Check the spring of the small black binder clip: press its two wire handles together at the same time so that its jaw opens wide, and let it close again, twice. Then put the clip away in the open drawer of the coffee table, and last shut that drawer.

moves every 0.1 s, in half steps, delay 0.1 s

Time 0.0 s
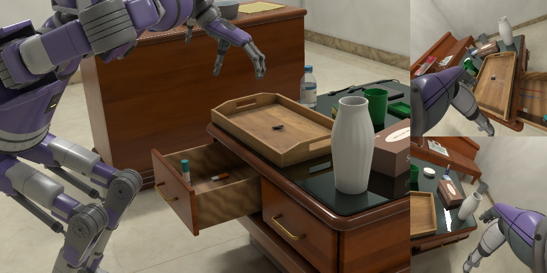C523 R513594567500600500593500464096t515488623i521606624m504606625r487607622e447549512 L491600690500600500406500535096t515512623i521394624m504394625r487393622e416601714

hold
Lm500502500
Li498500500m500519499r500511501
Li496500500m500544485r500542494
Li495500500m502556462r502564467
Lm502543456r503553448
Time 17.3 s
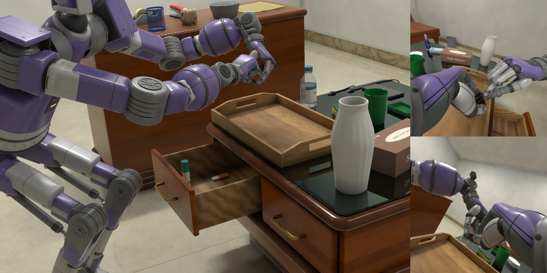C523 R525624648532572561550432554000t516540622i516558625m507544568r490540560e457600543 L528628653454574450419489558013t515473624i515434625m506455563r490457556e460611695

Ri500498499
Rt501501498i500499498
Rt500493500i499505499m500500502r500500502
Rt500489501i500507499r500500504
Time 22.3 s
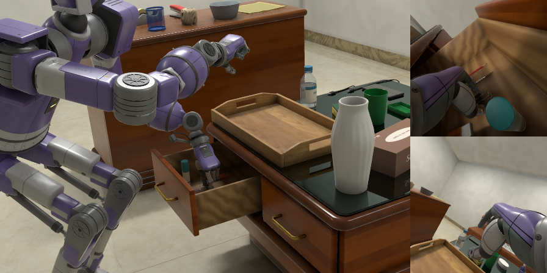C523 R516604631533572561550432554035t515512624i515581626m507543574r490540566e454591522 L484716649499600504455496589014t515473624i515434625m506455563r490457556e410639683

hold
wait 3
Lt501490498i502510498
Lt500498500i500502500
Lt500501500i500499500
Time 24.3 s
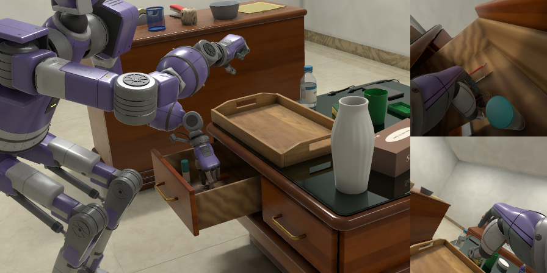C523 R516604631532572561550432554035t515512624i515581626m507543574r490540566e454591522 L484716649499600505455495589026t515481624i515423625m506457574r490460566e410639683

L498476500
L496452499i500502500
L492432500
L485418501
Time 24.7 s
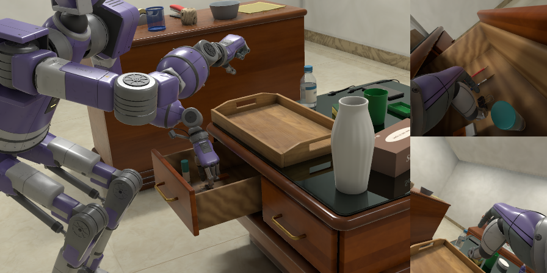C523 R516604631532572561550432554035t515512624i515581626m507543574r490540566e454591522 L483711649499600505455495589026t515481624i515424625m506457574r490460566e408637685

L474406498e465470529
L462404498497500497500e450466524
L449408499496500491500e433460518
L434416500492500488500e412452512
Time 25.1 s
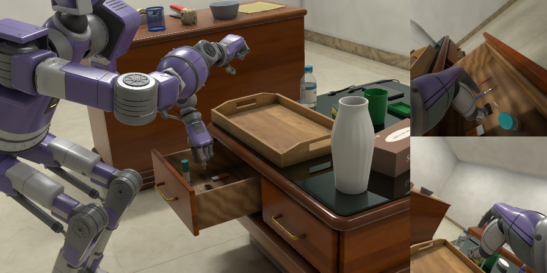C523 R516604631532572561550432554035t515512624i515581626m507543574r490540566e454591522 L478692649500600504454496589025t515481624i515425626m506457574r490460566e401631691

L422430500490500488500e396446498
L410448499491500486500
L398470499491498484500
L394492500490498481500
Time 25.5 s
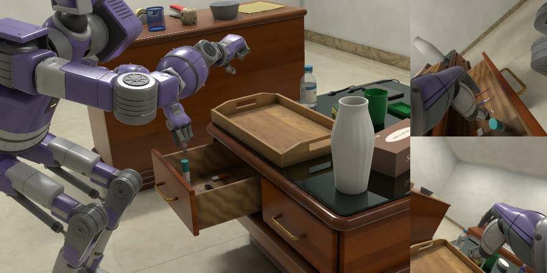C523 R516604631532572561550432554035t515512624i515581626m507543574r490540566e454591522 L463676648510599499455506589025t515481624i515425626m506457574r490460566e380619691

L398520501490498481500e407408466
L403544502490498481500e444416486
L415566504489498483500e470452489
L429582507491498484500e481498473
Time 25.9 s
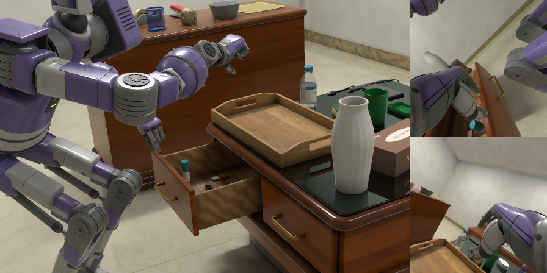C523 R516604631532572561550432554035t515512624i515581626m507543574r490540566e454591522 L441679648524597491455519587025t515481624i515425626m506457574r490460566e359600685

L443594506492500482500e488536459
L458598505490500481500e499566447
L476598505490500479500e514584444
L492588507492498482500
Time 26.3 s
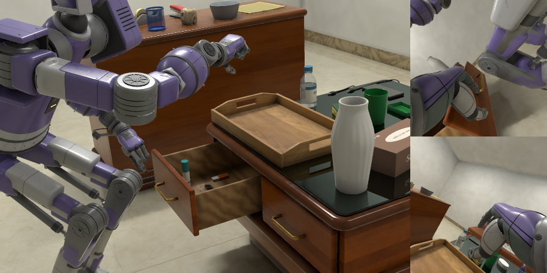C523 R516604631532572561550432554035t515512624i515581626m507543574r490540566e454591522 L429698649536592484457531585025t515481624i515425626m506457574r490460566e356606676

L506566509493498486500
L512544511496500491500
L509522506
L502506502500500500500
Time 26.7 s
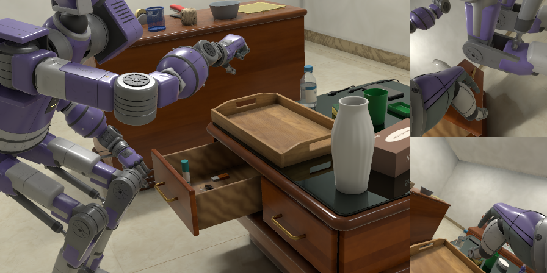C523 R516604631532572561550432554035t515512624i515581626m507543574r490540566e454591522 L430713651546586479461541582025t515481624i515425626m506457574r490460566e362621669

hold
hold
L513500507t500496500i500506500
L524500511t500495500
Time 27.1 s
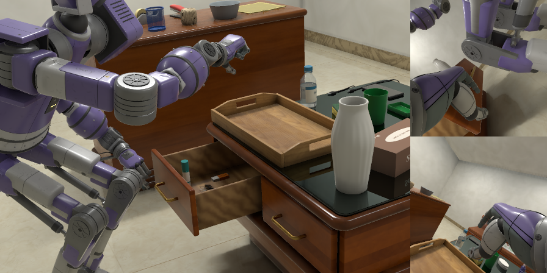C523 R516604631532572561550432554035t515512624i515581626m507543574r490540566e454591522 L430713651547586479461542582025t515481624i515425626m506457574r490460566e363621669

L532500515i500507500
L530500515t500496500
L534500515t500496500
L541500519t500493499i501509498
